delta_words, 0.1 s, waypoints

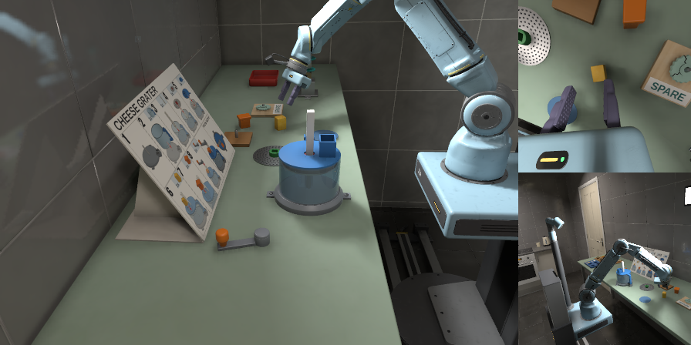R 60 434 1269, -45 86 -22, -45 -1 89, 44. Base. Camera 536, -2 49 87, 100 4 0

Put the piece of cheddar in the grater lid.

R left 1 down 5 near 1 B500499500
